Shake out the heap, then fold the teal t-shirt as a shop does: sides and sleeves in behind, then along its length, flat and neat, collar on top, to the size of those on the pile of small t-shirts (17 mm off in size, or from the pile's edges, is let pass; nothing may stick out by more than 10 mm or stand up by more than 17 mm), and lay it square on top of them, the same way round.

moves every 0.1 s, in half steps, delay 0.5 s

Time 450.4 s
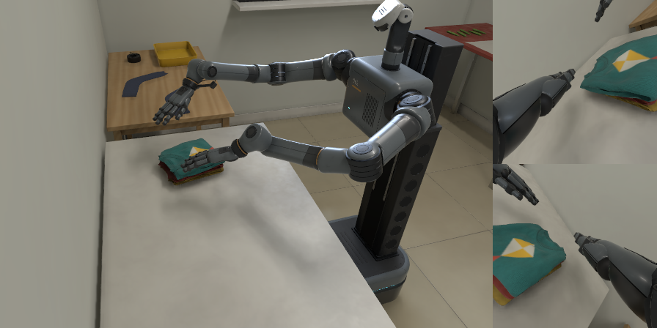C535 R433684585491599489436486425028t558603574i533643596m506653601r478645597e532658644 L470701516475597499597525503028t558397574i533357597m506347602r478356597e581649466

L494536500499500511500
L494536500499500509500
L494534500501500508500
L492534503501500510500
L493532504501500508500
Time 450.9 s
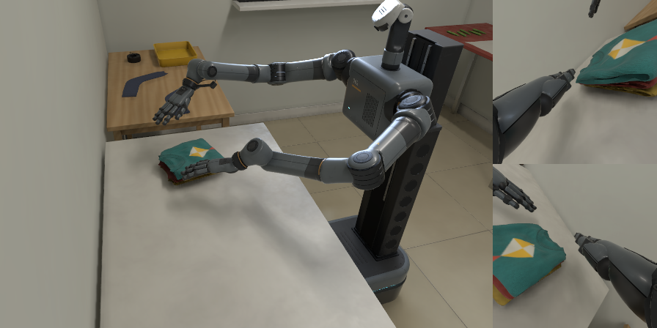C535 R433684585490599489436486425028t558603574i533643596m506653601r478645597e532658644 L469709514469595501595531498028t558397574i533357597m506347602r478356597e583656466

L496526506500500506500
L496522508
L497516505
L497510505
L499504503
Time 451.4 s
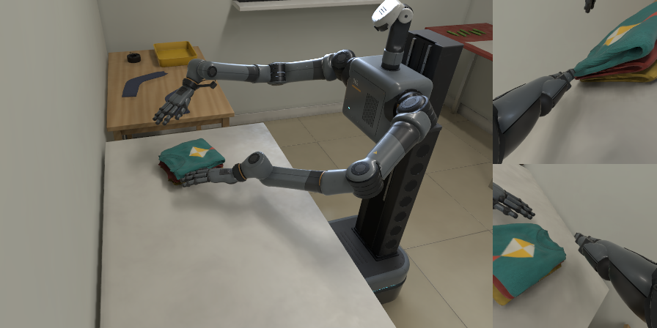C535 R433684585490599489436486425028t558603574i533643596m506653601r478645597e532658644 L467719514460592501592540498028t558397574i533357597m506347602r478356597e585667469

hold
hold
hold
hold
hold
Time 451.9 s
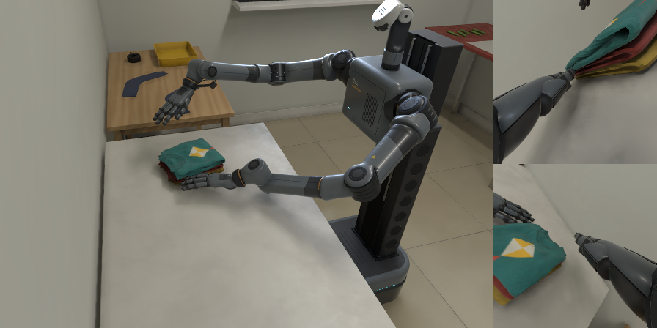C535 R433684585490599489436486425028t558603574i533643596m506653601r478645597e532658644 L466725516458591501591542498028t558397574i533357597m506347602r478356597e585672473

L502498499
hold
L500498500
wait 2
L501500502
L499500503
L497500505
L497500505
L497500505
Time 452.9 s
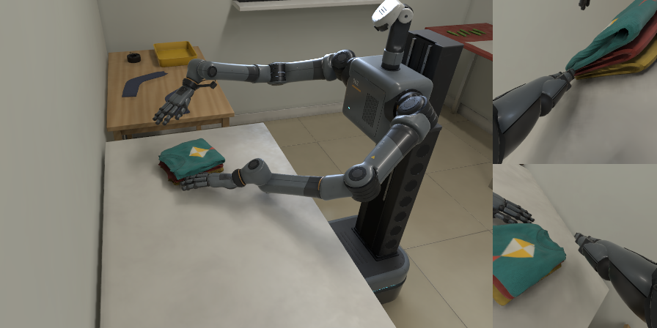C535 R433684585491599489436486425028t558603574i533643596m506653601r478645597e532658644 L466724516458591501591542498028t558397574i533357597m506347602r478356597e585672473

L496498506
L496498508
L497500505
L499500504
L499500504
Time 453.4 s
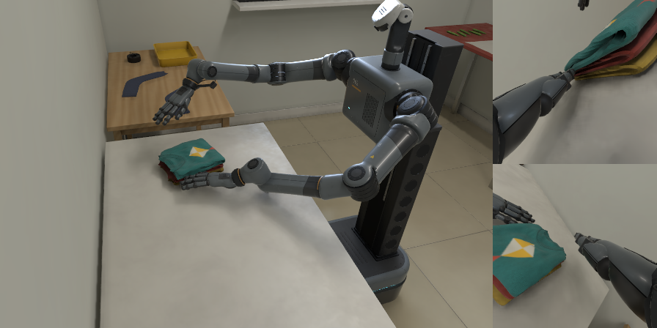C535 R433684585490599489436486425028t558603574i533643596m506653601r478645597e532658644 L465724517458591501591542498028t558397574i533357597m506347602r478356597e585672474

hold
Li500499499
Li500500499
L500500500
Li500501500
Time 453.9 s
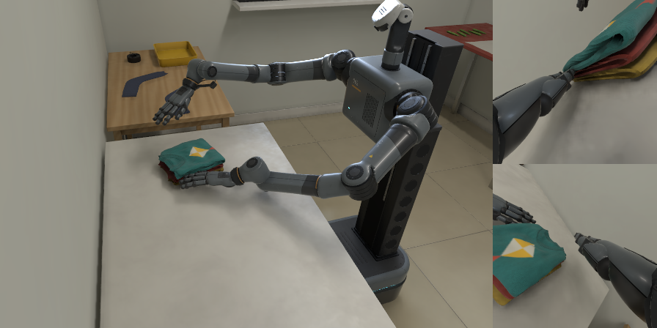C535 R433684585490599489436486425028t558603574i533643596m506653601r478645597e532658644 L464724518458591501591542498028t558397574i533357597m506347602r478356597e584673475

hold
hold
hold
hold
hold
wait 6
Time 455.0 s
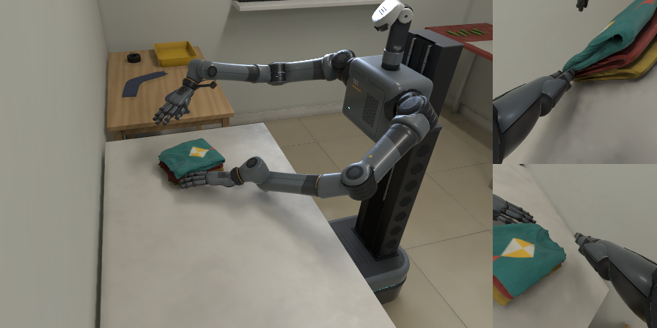C535 R433684585490599489436486425028t558603574i533643596m506653601r478645597e532658644 L464724519458591501591542498028t558397574i533358596m506347602r478356597e584673475

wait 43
L503500497
L504500492
L506498487e504492488
L508496485
R500498500 L509496484
L510494486501500497500
L510492486501500496500
L511490488500500494500
L511486488
L511482490499500496500
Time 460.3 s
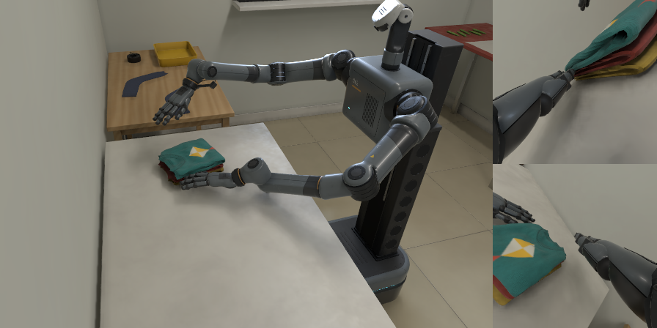C535 R433684585491599489436486425028t558603574i533643596m506653601r478645597e532658644 L466724516458591501591542498028t558397574i533358596m506347602r478356597e585672473

L511480490498500494500
L512478492500500494500
L513476494501500496500
L511474496501500496500
L509474497501500496500
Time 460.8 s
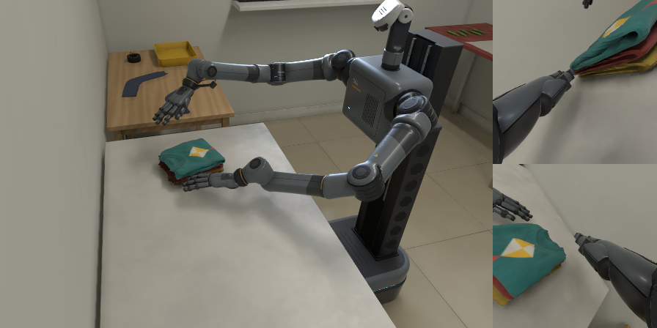C535 R433684585491599489436486425028t558603574i533643596m506653601r478645597e531658643 L469722513461592501592539498028t558397574i533358596m506347602r478356597e587668469

L508476497499500496500
L506484500e497476492
L504488501499500498500e498480494
L503492501e499492498
hold
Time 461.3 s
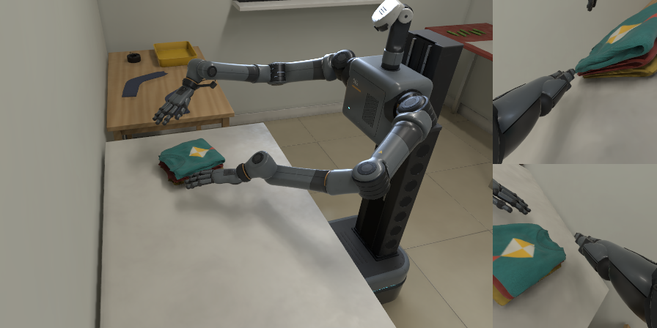C535 R433684585491599489436486425028t558603574i533643596m506653601r478645597e531658643 L472717511465594501594535498028t558397574i533358596m506347602r478356597e588662464

hold
hold
R504502499 L497502499
R509506497498500501500 L496502499
R516508497496502501500 L493504498
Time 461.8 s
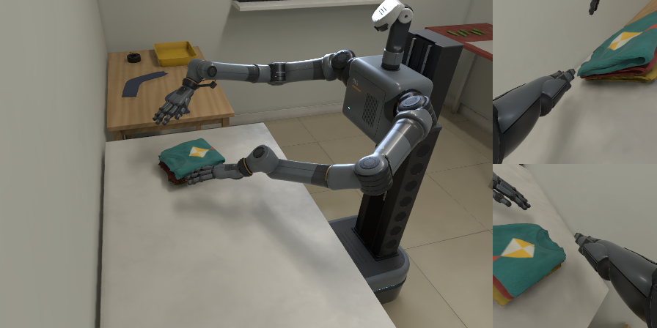C535 R433683585490599489436486425028t558603574i533643596m506653601r478645597e531657643 L473711510467595500594533498028t558397574i533358596m506347602r478356597e588657462

R520512497496502501500 L489504499501500502500
R522514497497502503500e518514530 L487506498
R525516494495502504500 L484508497501500502500
R527518491495504504500 L485508499499500504500
R525520492495504504500 L485508501
R522520491495502504500 L487510500501500502500
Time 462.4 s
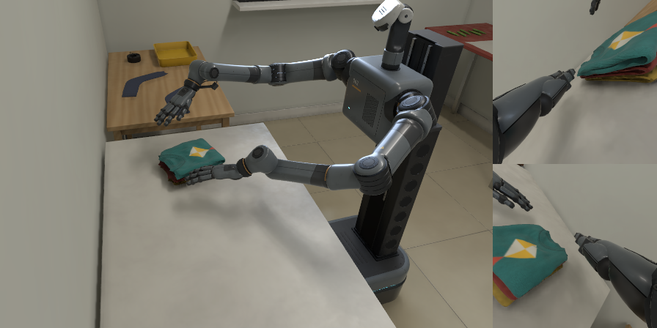C535 R435685585490599488436485425028t558603574i533643596m506653601r478645597e533659646 L472712510467595501595533498028t558397574i533358596m506347602r478356597e587657463

R522518491495502504500 L488510502501500502500
R522520491495504504500 L487512500501500504500
R520520491495504504500 L490512501
R520520489496502506500 L491512503499500503500
R519520487496502506500 L491512503499500503500
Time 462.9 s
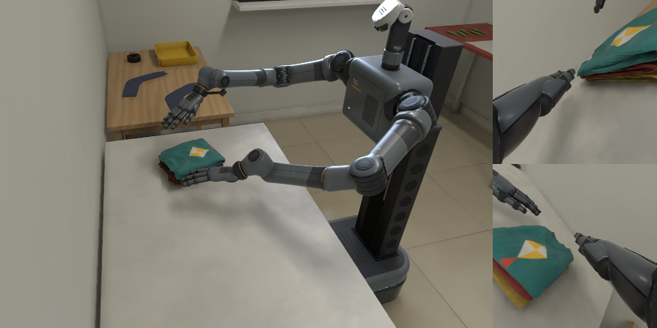C535 R441689583486598484434479428028t558603574i533643596m506653601r478645597e538665653 L468714510465594500594535498028t558397574i533358596m506347602r478356597e585660466

R519522487495504504500 L491514503501500504500
R519522487493504504500 L491516503499500504500
R519522487494504506500 L491516505499500504500
R518522485496504506500 L491516505
R516524486496502506500 L493518504501500504500
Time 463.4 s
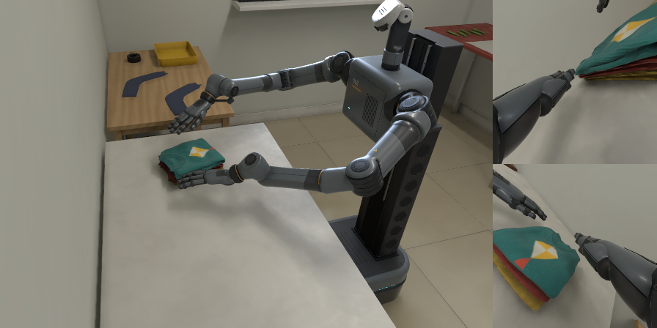C535 R447695580481596481433473431028t558603574i533643596m506653601r478645597e543670657 L465717510463593501593537498028t558397574i533358596m506347602r478356597e584663469

R515524487494502506500 L494514506
R513526487494504506500 L494510508499500503500
R511526488496504506500 L493506511
R511528488495502504500 L492504513501500502500
R509528489497502503500 L492500513
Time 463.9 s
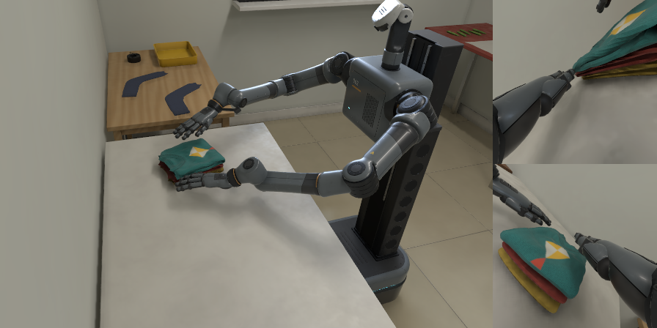C535 R452701576476594476432466435028t558603574i533643596m506653601r478645597e549677658 L462722511460592501592540498028t558397574i533358596m506347602r478356597e583668473

R508528491497502503500 L495500510
R505530496497500505500 L496498508
R501530497 L497500505
R500530500498500501500
R502526499 Li500501502
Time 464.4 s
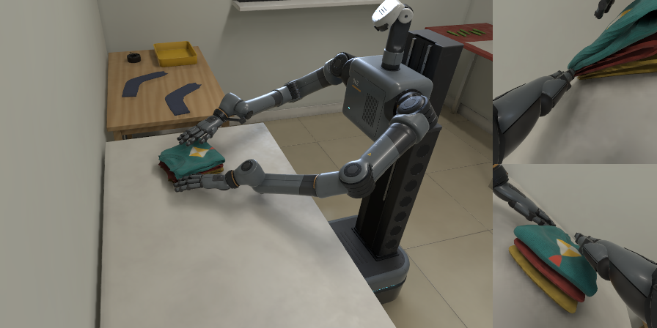C535 R455708573470591472432459439028t558603574i533643596m506653601r478645597e554684657 L460724514458591501591542498028t558397574i533358596m506347602r478356597e582672476

R502524499
R500518500
R500514500 Li500499500
Ri500499501m500500501r500499501
Ri500498501
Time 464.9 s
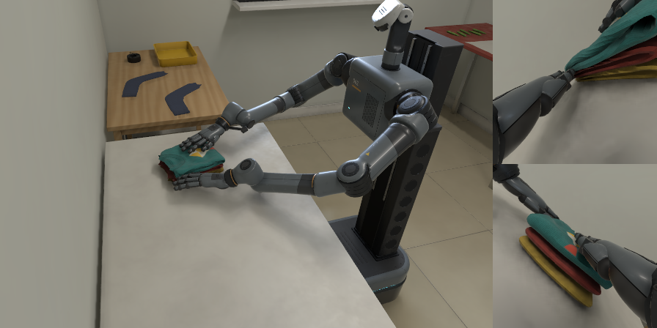C535 R456716571467590471433456440028t558603574i533643596m506653601r478645597e557689655 L459724516458591501591542498028t558397574i533358596m506347602r478356597e581672478

R501508502i500498502m500499502r500498502 Li500499499
hold
Rm500498502r500498502
Ri500498502r500498502 Li500499498
Rm500498502 Li500499499
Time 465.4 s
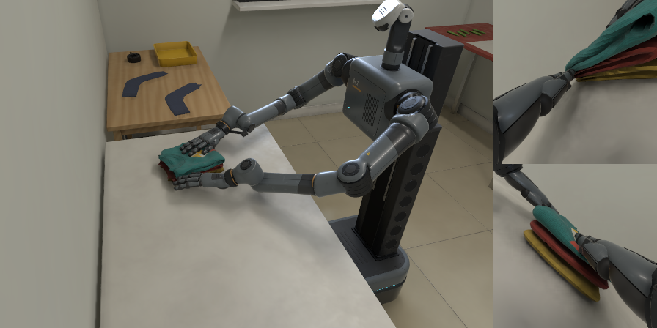C535 R456719571467589470434455440029t558603574i533644595m506654600r478645596e558690654 L459724516458591501591542498028t558397574i533357597m506347602r478356597e581672478

Rr500498502
Li500501501
Ri500498502r500498503 Li500499499
hold
Li500501500
R501506502i500499502
R501502502 L501500496i500501501
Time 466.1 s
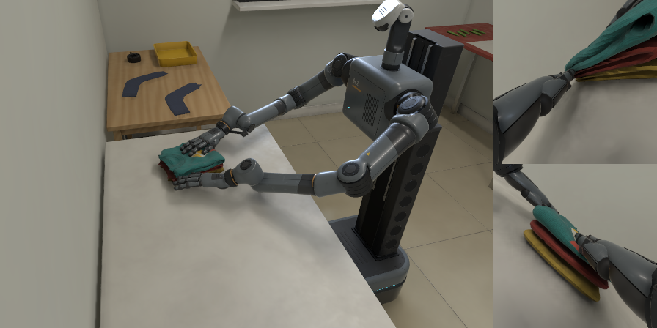C535 R456719571466589470434455440028t558603574i533643596m506653601r478644596e558690654 L459724516458591501591542498029t558397574i533356596m506347602r478356597e581672478

R501496502t501499500 L504500492e501492491
R500486500t500500501 L507500489
R500478500 L508496487
R499472503503500497500t500501500 L509492489499500498500
R497468503505500496500i500501499m500501499r500500499 L509486491500500494500
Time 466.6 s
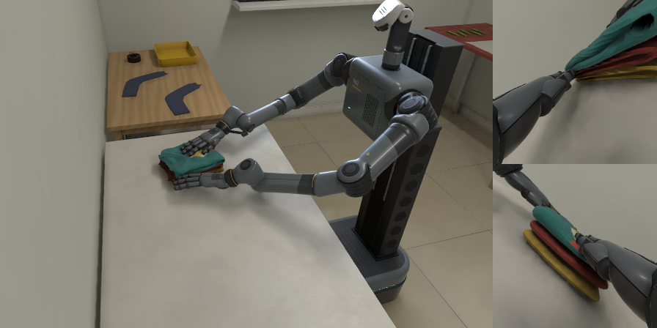C535 R456719571466589470434455440028t558603574i533643596m506653601r478644597e558690654 L459724516458591501591542498028t558397574i533358596m506347602r478356597e581672478

R496468506503498497500t501500499r500501498 L512478492500500494500
R492472509503498497500 L515470495500500494500
R491474509504498494500t499500500i500500499 L518464496499500492500
R491474511504496494500 L516460499499500492500
R489474512503496497500 L515462501500500494500
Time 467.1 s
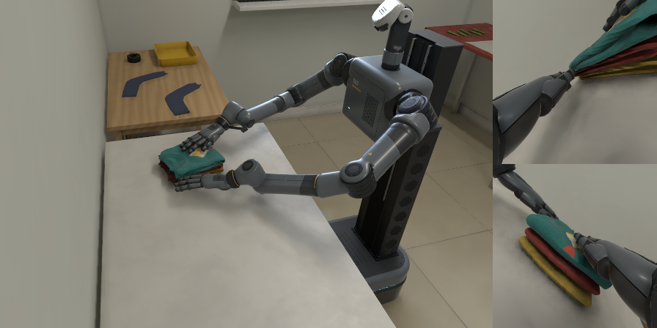C535 R455714571468590471433457440027t559603574i533641598m506652603r478643599e557688655 L461723513459591501591541498028t558397574i533357596m506347602r478356597e582670475

R489474512503498497500 L513464502500498494500
R489474512504498494500 L511466503500498494500
R489474512504498494500 L511470507500496494500
R487476511505496496500 L509470508499494492500e492468496
R485476511507496496500 L509470509499494492500e489468499
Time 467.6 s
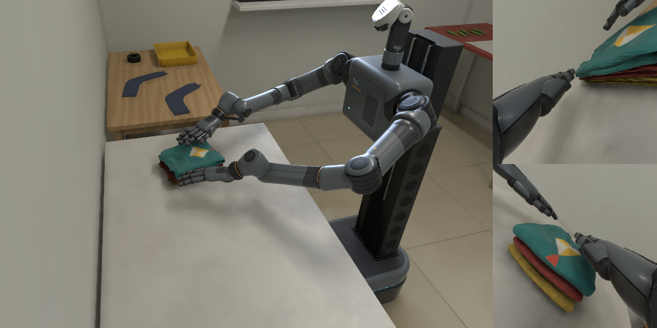C535 R453706574473593474433462436028t558603574i533642597m506653602r478644597e552682658 L466714512465594501594535498028t558397574i533357596m506347602r478356597e583661468

R485476511506496494500 L509468509500494494500e495472497
R485476511504498494500 L509470509500494494500
R483476512505498496500 L508470512500494494500
R481474513507496496500 L508470516502494493500
R482476515506496494500 L506470517502494493500
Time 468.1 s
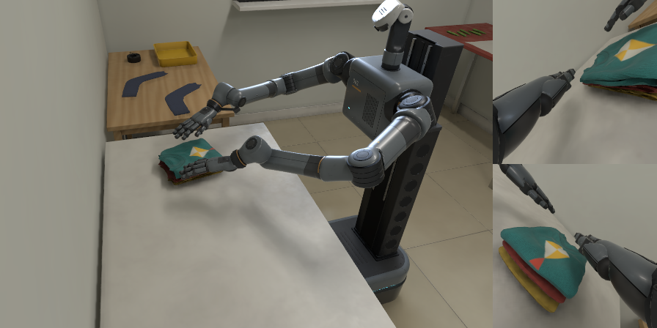C535 R451700577477594477433467433028t558603574i533642596m506653602r478644597e548675659 L469706513470596500596530501028t558397574i533357596m506347602r478356597e582653466

R481476513504496494500 L506472519500494494500
R479478513505496496500 L505470522500494494500
R477478514505498496500 L505470522500494494500
R477478514507498496500 L505472522500492494500
R478478511506496494500 L503474522500494494500
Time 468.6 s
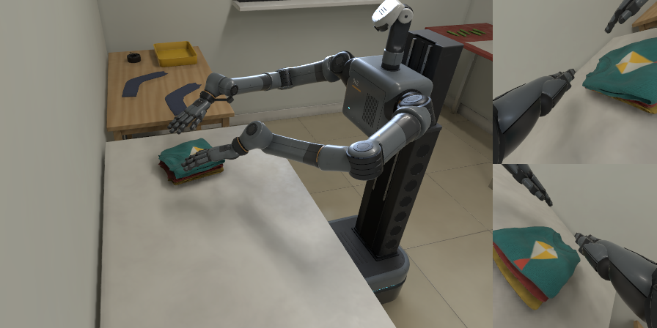C535 R446694580482597482434475430028t558603574i533642596m506653602r478644597e542668657 L471698516476597499597524507028t558397574i533357596m506347602r478356597e580647466

R478480511505496496500 L503474520500496494500
R481484513503498497500 L502478518501496496500
R488488508 L501486515499496498500
R493492504502500499500 L501490510499498498500
R496496501
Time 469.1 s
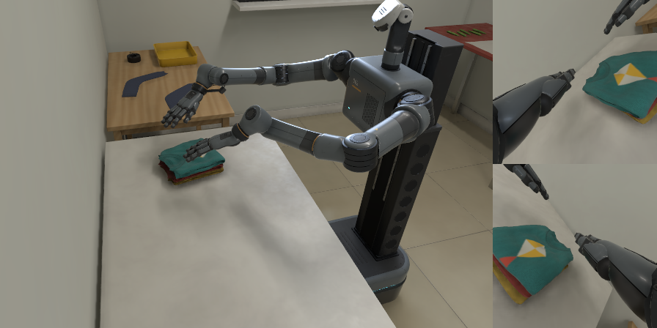C535 R440687585488598487435482426028t558603574i533642596m506653602r478644597e537662653 L473689522483599498598517514028t558397574i533357596m506347602r478356597e577643469

hold
R500500500
hold
hold
R507496502 L508496499500498500500
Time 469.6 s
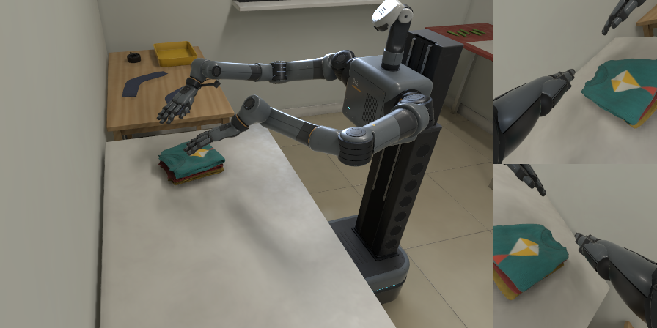C535 R436684587491599489436486425028t558603574i533642596m506653602r478644597e534658648 L473685526486599498598514517028t558397574i533357596m506347602r478356597e574640472

R516490505502502499500 L516490497e505486490
R526484508503506497500e511494526 L526482496501498497500
R533478510503508497500 L534476495501498496500
R540472512503508497500 L542474492501498496500
R546474512503510495500 L548474492501498496500
R547470514503510495500 L550470492500498494500
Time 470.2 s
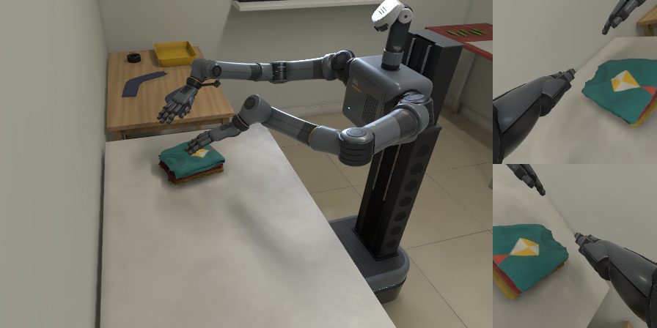C535 R437683587491599489436486425028t558603574i533642596m506653602r478644597e534658649 L474684526487599498598514517028t558397574i533357596m506347602r478356597e574640472

R547470514503510497500 L548470492502498493500
R547470514503510497500 L548472492502498493500
R547472514503510495500 L550470492500498494500
R547470514504510494500 L550470492500498494500
R547472514504510494500 L548470492501498496500
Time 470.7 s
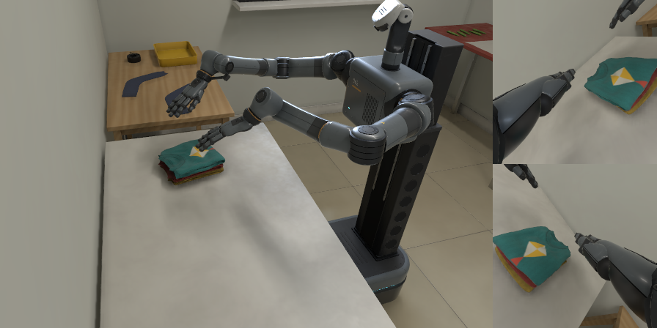C535 R448677590493600493429490430028t558603574i533642596m506653602r478644597e538656658 L485678524490599498598510519028t558397574i533357596m506347602r478356597e579635466

R546470512503510495500 L547470491501498496500
R546472512503508495500 L547470491502498493500
R542474511503508497500 L544474492500498494500
R535478511503508497500 L538478494501498496500
R526482508503506497500 L527482497
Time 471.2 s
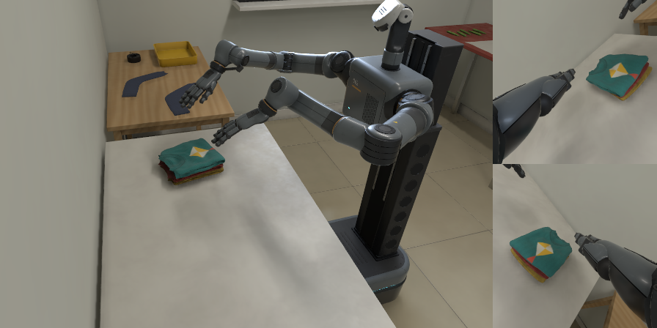C535 R461668594496600497422495437028t558603574i533642596m506653602r478644597e544653667 L499670522495600499598505522028t558397574i533357596m506347602r478356597e586630460

R516488505 L518488496501498496500
R508496504501502497500 L510494499
R503498501 L502500499500500500500
hold
L500500500
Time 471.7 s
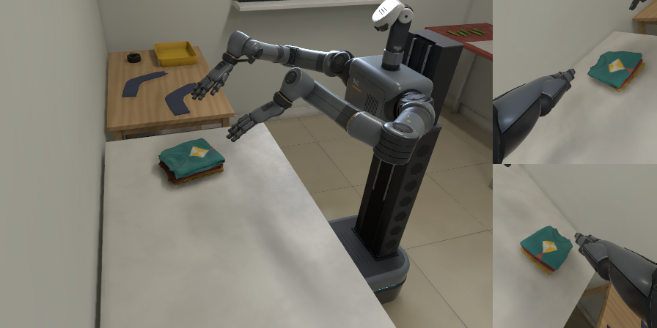C535 R472661598499600499417499444028t558603574i533642596m506653602r478644597e549648673 L511662520499600500597501523028t558397574i533357596m506347602r478356597e593626456

hold
Lt511508504i499505505m500502502
Lt523533520i498514514m500510509r501505506
Lt514562538i497528522m500525518r502516514
Lt480585545i497529520m500537519r502523517
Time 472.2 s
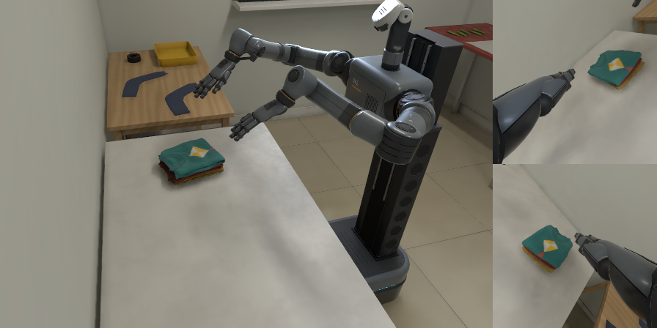C535 R474660598500600500417500445028t558603574i533642596m506653602r478644597e549647674 L513661520500600500597500524028t558397574i533357596m506347602r478356597e595625455

Lt445583531i498519512m500535513r503528517
Lt447554514i499512506r502521510
Lt468532499r501514506
Lt487514497
Lt492507497
Rt511492504i499496505m500498502 Lt495502499
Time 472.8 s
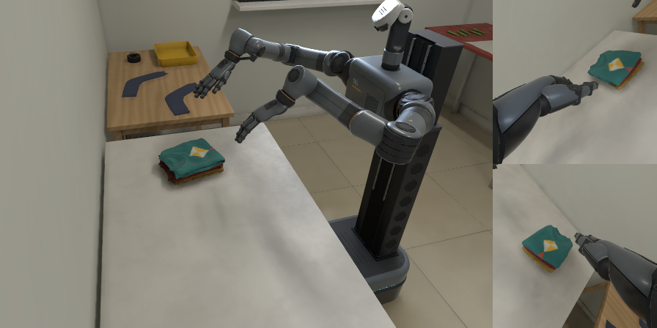C535 R474660598500600500417500445028t558603574i533642596m506653602r478644597e549647674 L513661520500600500597500524060t574453610i530382618m506372619r480371610e595625455

Rt523467521i498487514m500487511r501495506
Rt514438539i497472523m500476518r502485514
Rt480415545i497471521m500463519r502479517
Rt445417531i498480512m500467512r502477515
Rt449443512i499488506r502480510
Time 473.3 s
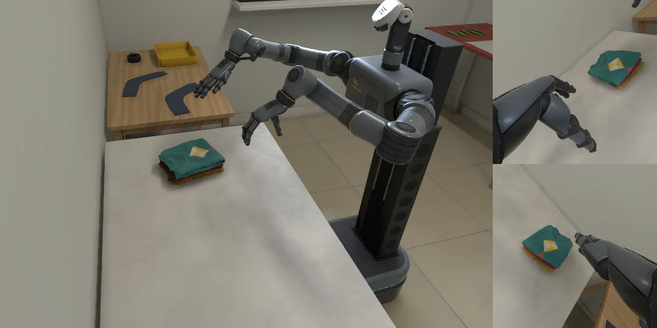C535 R474660598500600500417500445028t558603574i533642596m506653602r478644597e549647674 L513661520500600500597500524096t520512622i529394623m506393624r482393621e595625455

Rt465469499r502484506
Rt485487497
Rt492494498
Rr500499501
hold
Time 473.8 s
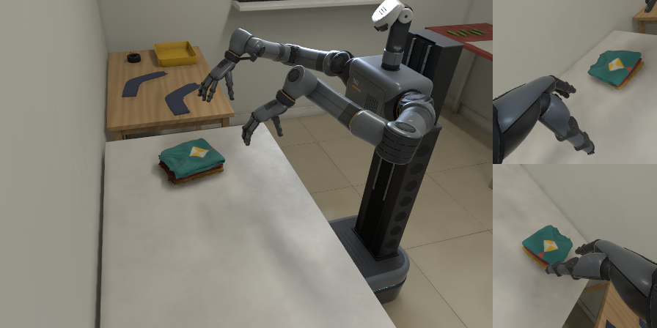C535 R474660598500600500417500445070t565532618i530614620m506621622r480626612e549647674 L513661520500600500597500524096t517513622i529394624m506393624r482393621e595625455

hold
hold
hold
hold
hold
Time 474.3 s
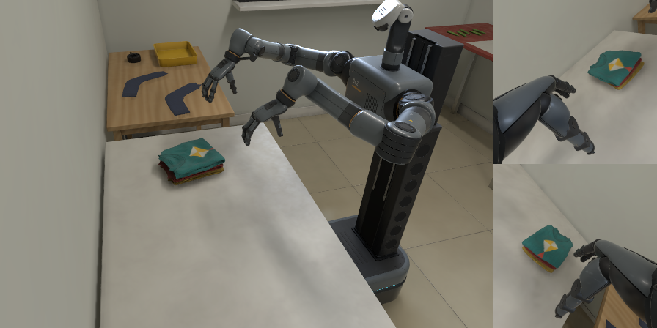C535 R474660598500600500417500445096t518487622i529606623m506607624r482607621e549647674 L513661520500600500597500524096t517513622i529394624m506393624r482393621e595625455

hold
hold
hold
hold
hold
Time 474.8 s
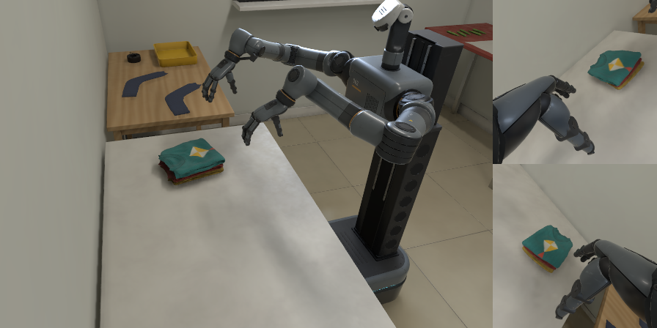C535 R474660598500600500417500445096t517487622i529606623m506607624r482607621e549647674 L513661520500600500597500524096t517513622i529394624m506393624r482393621e595625455

hold
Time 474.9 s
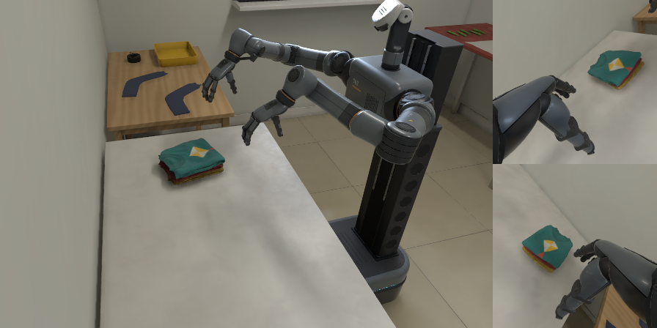C535 R474660598500600500417500445096t517487622i529606623m506607624r482607621e549647674 L513661520500600500597500524096t517513622i529394624m506393624r482393621e595625455

hold
hold
hold
hold
hold
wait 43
done
